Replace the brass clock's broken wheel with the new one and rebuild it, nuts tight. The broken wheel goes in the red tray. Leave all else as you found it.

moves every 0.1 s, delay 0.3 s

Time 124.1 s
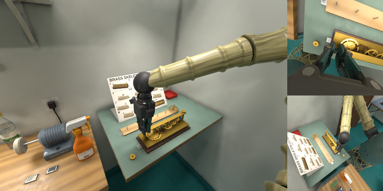C527 R501594352500600500585500553013e613498330

hold
R499500500
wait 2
R500494500
R499488500
R497483499
R492481498
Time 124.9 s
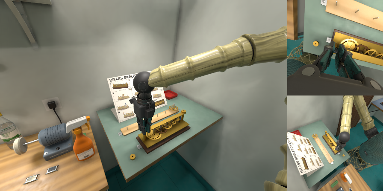C527 R501594352500600500585500553013e613498330

R483486497e488493501
R475494496e478493507
R469500496e470490509
R467502495e468489509
R471504495e472493509
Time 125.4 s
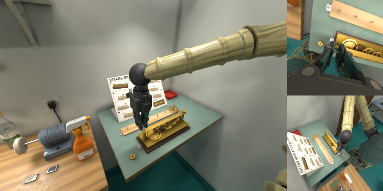C527 R496586351500600501585500553013e611495328

R478509496e478497509
R484514497500500501500
R487518498
R491523498
R495529499e488506512
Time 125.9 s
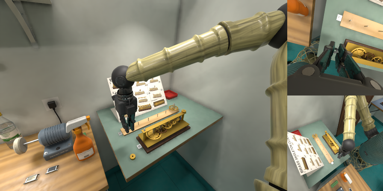C527 R482589349500600500585499553013e595490333

R498538500e489510515
R500544500e486511516
R500541500e486510514
R500533499e488509512
R500520499e493506508
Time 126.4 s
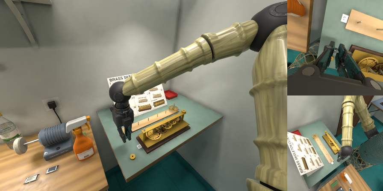C527 R478605348500600500585500553013e586493339

R500510500
hold
hold
hold
R500500499500500500511
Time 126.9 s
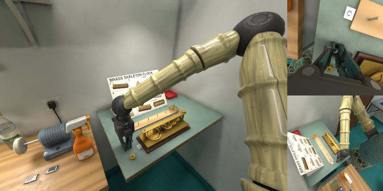C527 R478618348500600500585500553013e581497344

hold
hold
hold
R500496500
R500489500
R499477500500506500516
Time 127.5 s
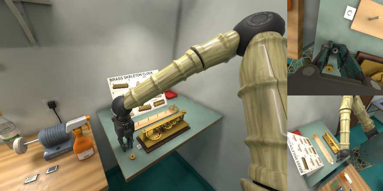C527 R478618348500600500585500553024e581497344

R499463500500516500500e509483481
R500454500500522500500e511479475
R500450500500525500500e510476471
R502454500500524500500e509478472
R504460502500521500500e510482476
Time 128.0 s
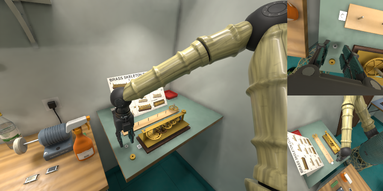C527 R478608348500600500590500544040e584492339

R511469506500518500500e514488479
R520479510500517500500e518493482
R529488514500519500500e523497483
R538494519500522500500e528499483
R544499521500524499500e530502483
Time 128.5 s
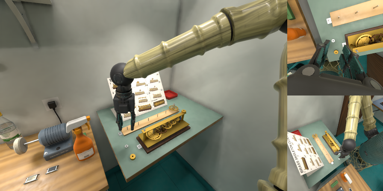C527 R482584350499600501600501500040e590482325

R547500522500525499500e530502482
R547500523500526499500e528502481
R546500523500526499500e526502481
R546501522500526499500e523502482
R547500523501526499500e522502482
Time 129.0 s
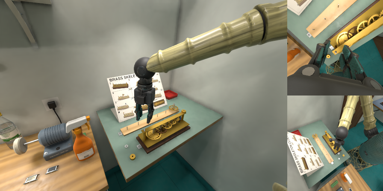C527 R504582361499600500591501458040e606482316

R546499523501526499500e519502482
R545500523500526499500e516502484
R546501523500526499500e515501485
R546500522501525499500e513500486
R547499523501526499500e511500486
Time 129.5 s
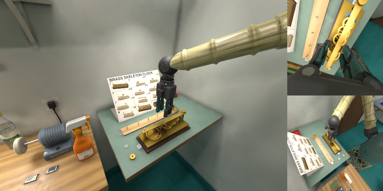C527 R529582374499600500560501420040e619484307

R547500523500526499500e507500488
R541502520500522499500e505500492
R530506515501516499500e503500497
R518508509501509499500
R508507504500504499500
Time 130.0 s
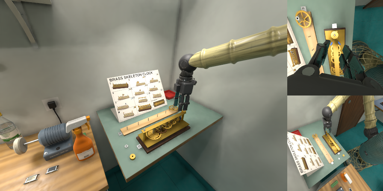C527 R554582386499600500516500401040e627486299

R501504501
hold
R499500500
hold
hold
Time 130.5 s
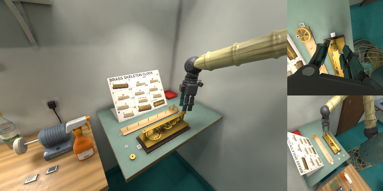C527 R561585390500600500504500400040e628487299

hold
R499504500500500500495
R498509501
R498513502e500504507
R498513501e501505507
R499511500
R499507500
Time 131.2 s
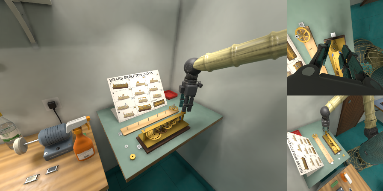C527 R560588390500600500504501400035e627487300

hold
hold
R500500499500500500480
hold
hold
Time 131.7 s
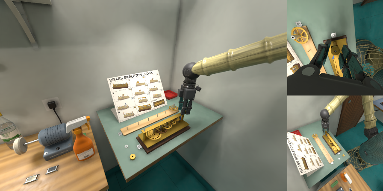C527 R560592390500600500504500400035e627488303

hold
hold
hold
hold
hold
hold
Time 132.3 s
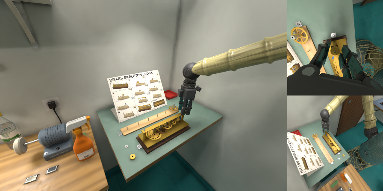C527 R560593390500600500504500400030e627488302

hold
R499499500500475500500e516515503
R499499500500450500500e529530507
R500499500500442501500e531535508
R500499500500442501500e528534508
R499499500500444500500e524531508
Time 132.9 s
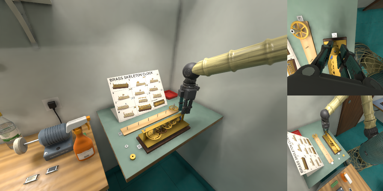C527 R560592390500600500528500404023e630490303

R499499500500445500500
R499499500500446501500e518527507
R500499500500447501500
R500499500500446501500e515525506
R500499500500446500500
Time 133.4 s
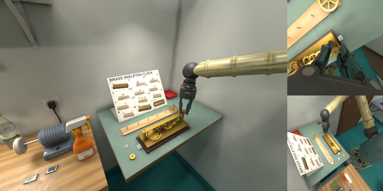C527 R560592390500600501595500468023e642506307

R500499500500446500500e511522505
R500499500500446500500
R500499500500447500500e508518505
R500499500500447500500
R500499500500448500500
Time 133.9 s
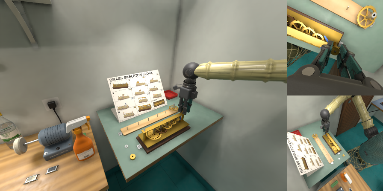C527 R560592390500600500571500571023e650519311

R500499500500448500500e505514504
R500499500500448500500
R500499500500448500500
R500499500500448500500e503511504
R500499500500448500500
